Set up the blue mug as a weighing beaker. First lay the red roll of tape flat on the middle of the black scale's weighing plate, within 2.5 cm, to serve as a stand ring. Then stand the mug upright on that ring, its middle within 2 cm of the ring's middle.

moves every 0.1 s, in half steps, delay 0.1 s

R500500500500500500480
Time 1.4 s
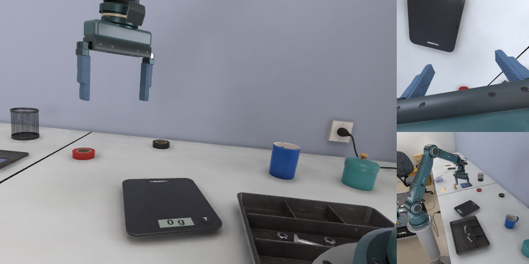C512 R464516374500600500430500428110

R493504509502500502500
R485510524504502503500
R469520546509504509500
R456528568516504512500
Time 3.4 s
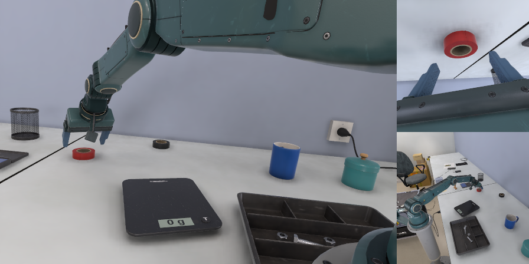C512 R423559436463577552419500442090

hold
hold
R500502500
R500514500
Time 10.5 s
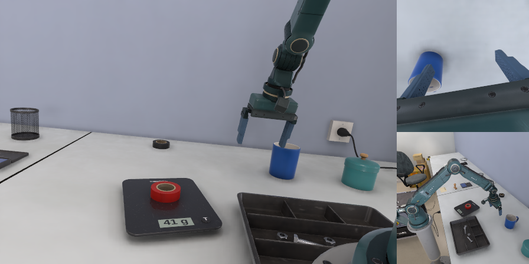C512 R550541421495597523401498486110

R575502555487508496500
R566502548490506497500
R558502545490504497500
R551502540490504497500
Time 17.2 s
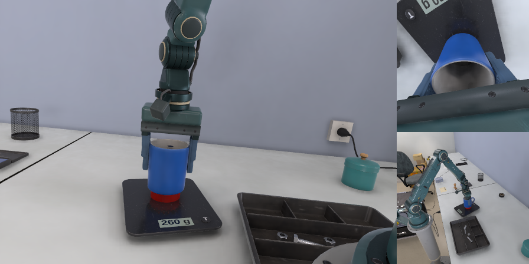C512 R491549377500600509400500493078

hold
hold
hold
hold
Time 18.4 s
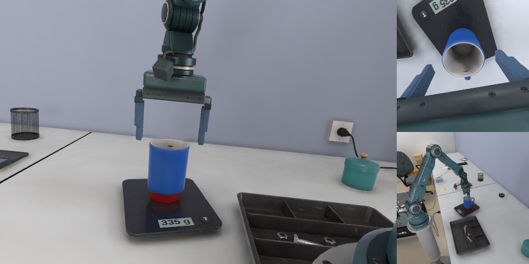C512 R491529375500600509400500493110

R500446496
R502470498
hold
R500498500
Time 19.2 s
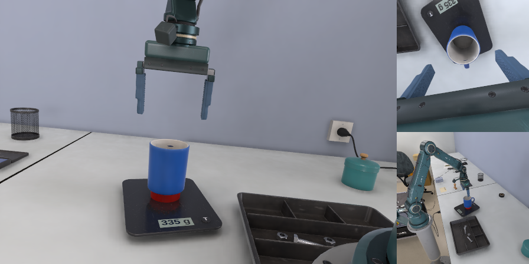C512 R491521374500600509400500493110

hold
hold
hold
hold
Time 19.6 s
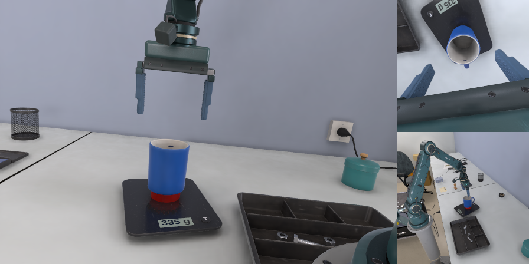C512 R491521374500600509400500493110

done
